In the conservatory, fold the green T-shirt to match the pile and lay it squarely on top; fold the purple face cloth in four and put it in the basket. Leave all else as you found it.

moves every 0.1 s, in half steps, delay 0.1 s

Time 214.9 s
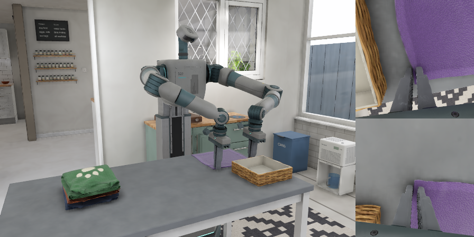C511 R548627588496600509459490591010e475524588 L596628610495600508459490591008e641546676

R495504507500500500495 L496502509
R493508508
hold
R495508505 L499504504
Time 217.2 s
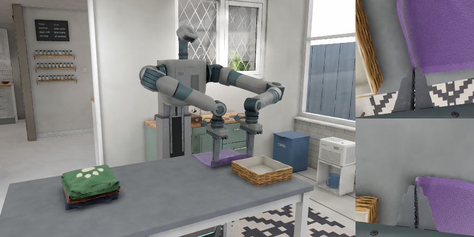C511 R546618592498600504459495591003e470516587 L594618614498600505460495591003e645542679

R482456541493500497500e482454500 L480458539493500497500
R482460543493500497500 L481462543491500498500
R479464547493502497500 L479466545491500498500e518478517
R478468550491502496500 L479468547491500498500e518476517
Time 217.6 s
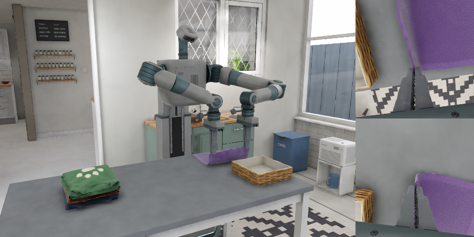C511 R544611598500600500459500591003e467509587 L591611620500600500459500591003e649539682

R477470554491500496500 L478470550491500496500
R475474556491500496500 L476472552491500496500
R476478558491500496500 L477478554493500495500
R474482559491500496500 L477484556493500495500
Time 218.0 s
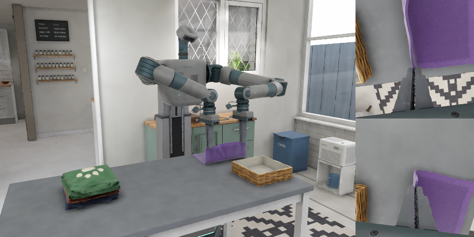C511 R540605607502600495460505591003e465504587 L588605628502600494460506591003e652536685

R474490559491500496500 L477492556493500495500
R476498558491500498500e506488501 L477498554491500496500
R476508558491500498500e515496501 L477506554491500496500
R476514560491500496500e521502502 L477514556491500496500
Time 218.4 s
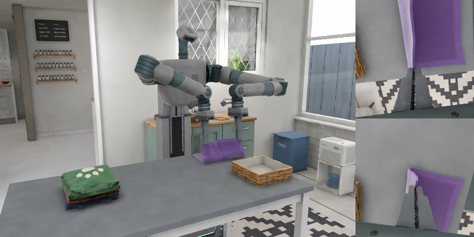C511 R536603616505599489460511591003e464503587 L584603637505599490460511591003e653536687

R474522561491500496500 L477520556491500496500
R474526561491500496500 L477526556491500496500
R475532556491500496500 L476530552491500496500
R479534554491500496500 L478534550491500496500
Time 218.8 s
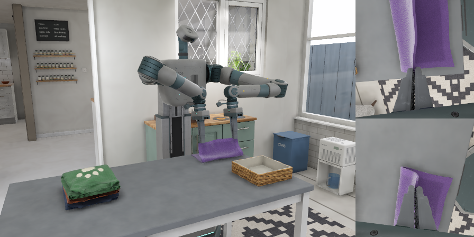C511 R532606626507599484460517590003e469505588 L580606645507598484460517590003e653540689

R480536549491500496500 L479536547491500496500
R481538545491500496500 L481538543491500496500
R481544543491500496500e540546504 L484544540491502496500
R484548538491500496500e541552508 L485548536491502496500e495526503
